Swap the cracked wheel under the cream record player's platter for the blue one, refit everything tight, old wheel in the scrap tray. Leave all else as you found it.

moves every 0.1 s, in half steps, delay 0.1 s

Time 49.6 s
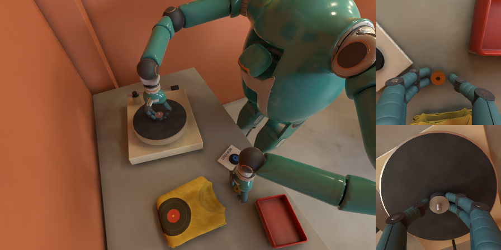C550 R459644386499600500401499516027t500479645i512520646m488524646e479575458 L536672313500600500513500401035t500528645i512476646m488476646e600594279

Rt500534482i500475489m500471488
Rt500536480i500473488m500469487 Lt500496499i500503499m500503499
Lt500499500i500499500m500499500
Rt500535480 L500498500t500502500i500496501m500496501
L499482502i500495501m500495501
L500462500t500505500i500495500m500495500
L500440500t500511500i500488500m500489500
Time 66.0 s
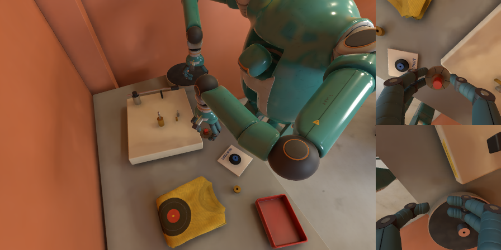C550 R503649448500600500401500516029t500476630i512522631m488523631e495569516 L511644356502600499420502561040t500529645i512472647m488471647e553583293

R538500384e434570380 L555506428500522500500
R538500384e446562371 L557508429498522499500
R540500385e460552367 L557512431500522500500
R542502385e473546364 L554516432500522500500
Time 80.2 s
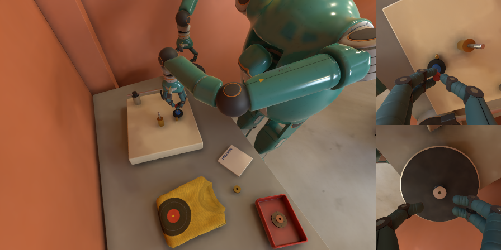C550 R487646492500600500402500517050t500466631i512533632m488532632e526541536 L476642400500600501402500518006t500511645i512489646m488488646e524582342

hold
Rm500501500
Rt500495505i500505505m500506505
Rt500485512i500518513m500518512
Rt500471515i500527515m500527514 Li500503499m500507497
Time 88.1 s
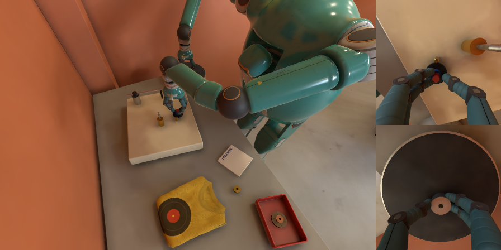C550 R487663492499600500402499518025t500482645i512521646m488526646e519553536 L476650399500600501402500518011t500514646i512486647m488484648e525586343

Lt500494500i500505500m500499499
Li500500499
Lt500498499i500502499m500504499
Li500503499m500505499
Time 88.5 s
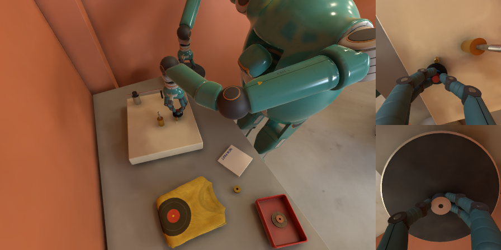C550 R487663492499600500402499518025t500482645i512521646m488526646e519553536 L476650399500600500402500518007t500510646i512488647m488483647e525586343

L502500501
L502496501i500503499m500503499
Lm500503499
L500496500
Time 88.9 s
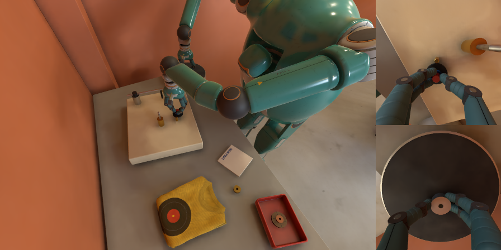C550 R487663492499600500402499518025t500482645i512521646m488526646e519553536 L477650399500600500402500518007t500511646i512489647m488484647e525586343

hold
hold
hold
R500474500 Lt500498499i500501500m500501500
R500448500 Lt500501500i500500501m500501500
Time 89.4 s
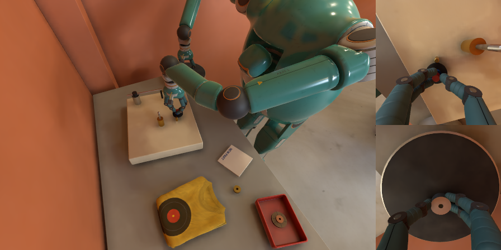C550 R487663492500600500402500518025t500482645i512521646m488526646e519553536 L476649399500600500402500518007t500511646i512490647m488484647e525586343

R500430500 Lt500502500i500498500m500498500
R502420501 Lt500503500i500497499m500497499
R499418498 Lt500504500i500496499m500496499
R501422498 Lt500506500i500494500m500496500
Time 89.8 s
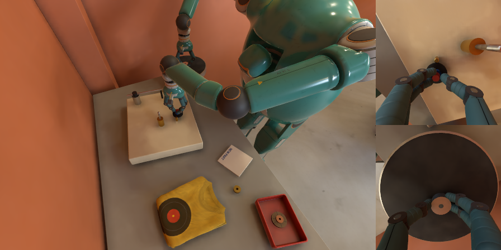C550 R487646493500600500402500518025t500482645i512521646m488527646e526540536 L476649399500600500402500518012t500514646i512487646m488482646e525585343

R501426498 Li500496500m500498500
R500424500 Lm500502500
R500424500e535470499 Li500499500m500503500
R499426498 L500496500m500503500
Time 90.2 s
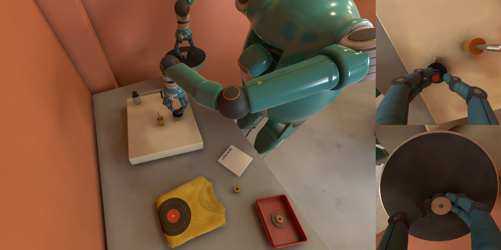C550 R487631493500600500402500517025t500482645i512521646m488527646e533531536 L476649399500600501402500518019t500518646i512483646m488481647e525586343

R495426486 L500478500
R492430471 L505460495500498500500t500504499i500496500m500497500
R484452439 L524466465500492500500t500511499i500489500m500490500
R477476411t500540473m500463483 L543486433500486500500t500510500m500490500
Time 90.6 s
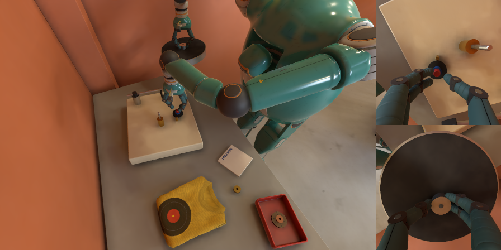C550 R486618486500600500402500517025t500482645i512521646m488527646e534531536 L479643397500600500401500516025t500522645i512480646m488480647e525583338

R473490395 L547498428500486500500e527518416
R471494394 L542498439500488500500
R473496397 L537500448501488498500t500501500
R472496399 L535498449501488498500
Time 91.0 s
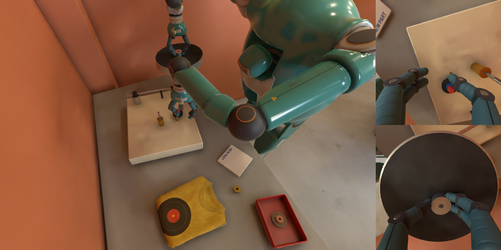C550 R480617463500600500402500517025t500482645i512521646m488526646e512548530 L488643383499600501400499506039t500529646i512473646m488472647e531586322

R473496397e407562431 L535500448501490498500
R473496395e415550418 L535500448500490500500
R473494395e425542413 L537502448498488499500
R474494397e434534409 L535498449498488499500
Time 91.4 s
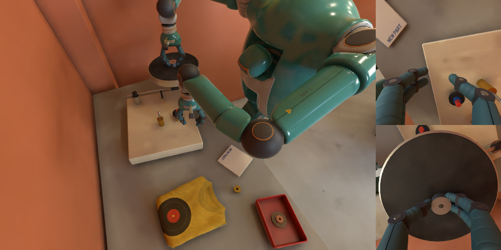C550 R473617441500600500402500517025t500482645i512521646m488526646e493560513 L495642372499600500400499497039t500529646i512472646m488472647e538586310

R476498400e443528405 L537502448501488498500
R474496397e450522403 L535500448501490498500
R473492397e459514400 L535498448500490500500
R474496397e468512400 L537502448500488500500
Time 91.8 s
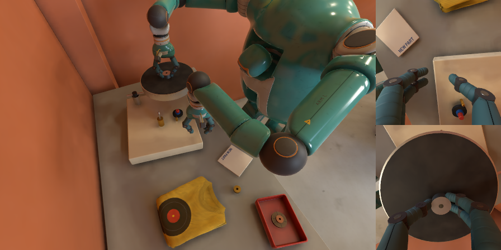C550 R469617421500600500402500517025t500482645i512521646m488526646e484565498 L502643362500600500400500490039t500529646i512472646m488472647e544586302

R474494397499498502500e474504397 L535500449500488500500
R474494397e481502397 L537502450501490498500
R474500399e489502397 L537500448501490498500
R474504406e496502403 L535498448500488500500
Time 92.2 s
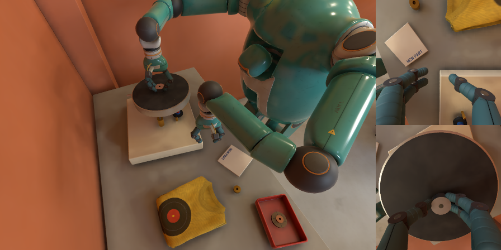C550 R463617399501600500401500517025t500482645i512521646m488526646e478567475 L510643351500600500402500482039t500529646i512472646m488472647e555585293

R483522433e502510432 L535500449500488500500
R491542464e504520464 L537502450500490500500
R497546487e503524488 L535498449500490500500
R501542498e502522499 L537502450500488500500
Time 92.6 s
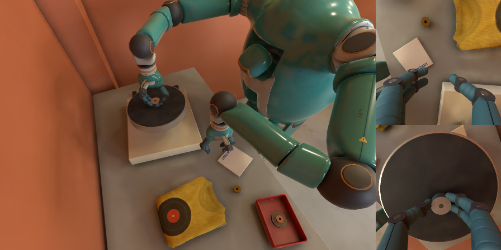C550 R459625386500600500401500517025t500482645i512521646m488526646e478570459 L518643339499600500404500473039t500529646i512472646m488472647e566583285

R501522502e501512502 L537504448500488500500
Re501500502 L535506448500490500500
L535508449501490498500
L537512450501488498500
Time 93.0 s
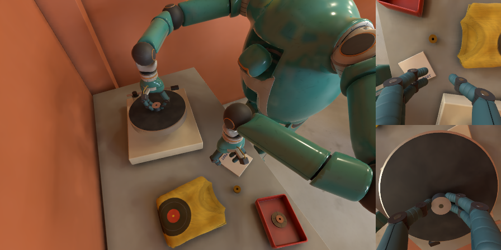C550 R459629386500600500401500517025t500482645i512521646m488526646e479573459 L526644327500600501407500464039t500529646i512472646m488472647e582578278

R500496500 L534520453498490499500
L531528457500490500500
L528532460500490500500
L525534461500492500500
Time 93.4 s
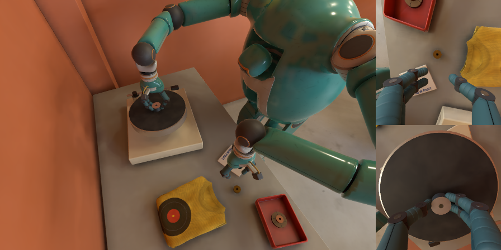C550 R459630386500600500401500517025t500482645i512521646m488526646e479573459 L533649317500600501410500457039t500529646i512472646m488472647e593575275

L520544472500494500500
L513550483
L506534493
hold
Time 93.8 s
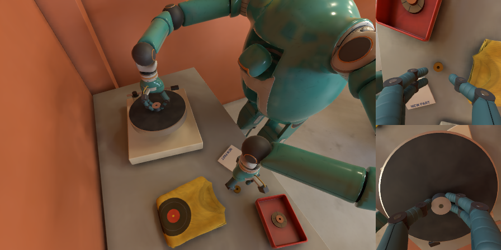C550 R459630386500600500401500517025t500482645i512521646m488526646e479573459 L536658313500600501411500455039t500529646i512472646m488472647e597578275

Rt500540474
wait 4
L500498500
hold
L502498501
hold
hold
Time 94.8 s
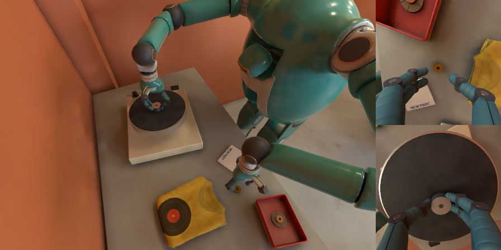C550 R459630386500600500401500517025t500482645i512521646m488526646e479573459 L536658313500600501411500455039t500529646i512472646m488472647e597578275

R501506498 L500500500
R501518496
R503520497
R502510499
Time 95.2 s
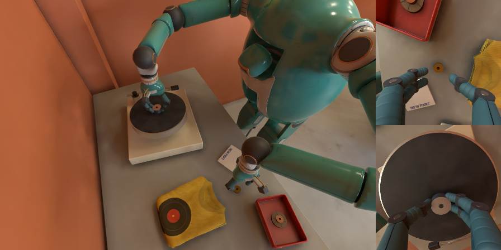C550 R460634386500600500401500516025t500482645i512521646m488526646e479575458 L536658313500600501411500455039t500529646i512472646m488472647e597578275

hold
R500496500
hold
hold
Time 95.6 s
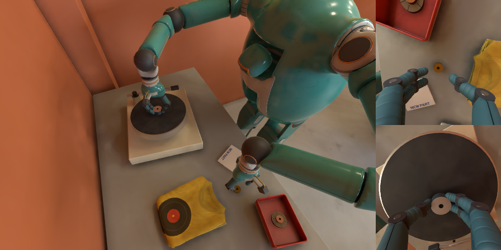C550 R460635386500600500401500517025t500482645i512521646m488526646e479576458 L536658313500600501411500455039t500529646i512472646m488472647e597578275

R500496500
R502500501
R502504501
R502506501
R500508500
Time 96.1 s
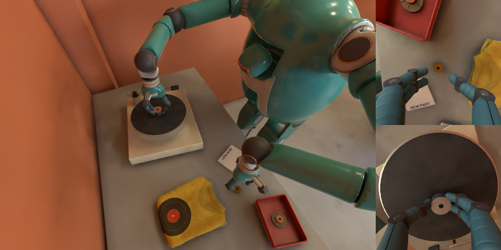C550 R460636386500600500401500517025t500482645i512521646m488526646e479577458 L536658313500600501411500455039t500529646i512472646m488472647e597578275

R501508498
R501504498
hold
hold
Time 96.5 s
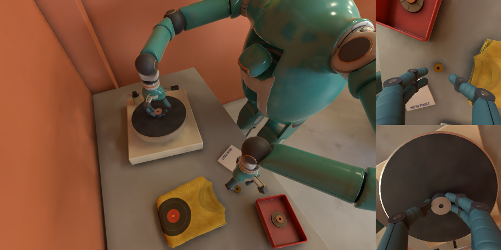C550 R460639386500600500401500517025t500482645i512521646m488526646e479578458 L536658313500600501411500455039t500529646i512472646m488472647e597578275

hold
R502502501 L498520499
R502512501t500539475m500462482 L496542499
R500516500 L499552498
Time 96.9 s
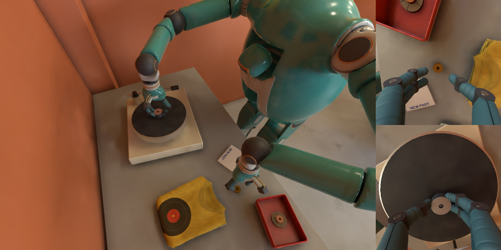C550 R460640386500600500401500517025t500482645i512521646m488526646e480579458 L536661313500600501411500455039t500529646i512472646m488472647e596581276

R500512500 L499548498
R502508501 L500538500
R500506500 L501528502
R500500500 L500514500
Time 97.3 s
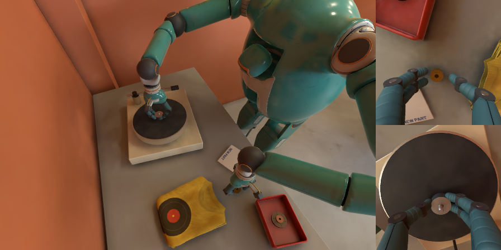C550 R460644386500600500401500517025t500482645i512521646m488526646e480581458 L535670313500600501411500455039t500529646i512472646m488472647e595586277

R500498500
hold
Lt500496500i500504500m500504500
Lt500488500i500512500m500512500
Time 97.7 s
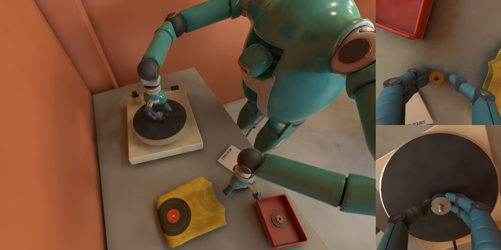C550 R460644386500600500401500517025t500482645i512521646m488526646e480581458 L535672313500600501411500455039t500529646i512472646m488472647e595586277

Lt500489497i500508498m500508498
Lt500498500i500502500m500502500
Lt500497500i500503500m500502500
Lt500482494i500514496m500515496
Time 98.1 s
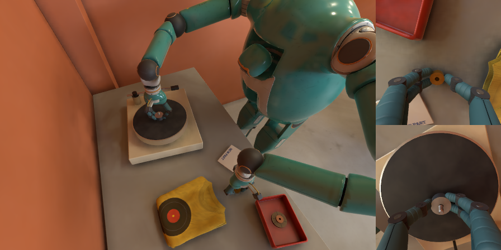C550 R460644386500600500401500517025t500482645i512521646m488526646e480581458 L535672313500600501411500455024t500521645i512479646m488480646e595586277

Lt500466481i500527488m500528488
Lt500460473i500533483m500533483
Lt500465477i500530485m500529485
Lt500468480i500530486m500529486
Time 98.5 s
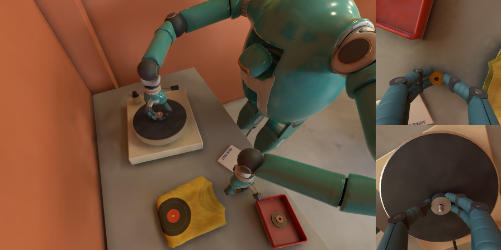C550 R460644386500600500401500517025t500482645i512521646m488526646e480581458 L535672313500600501411500455015t500515643i512482646m488483646e595586277

Lt500469482i500529486
hold
hold
R500494500t500535480i500469486m500466485 Lt500473486i500525490m500525489
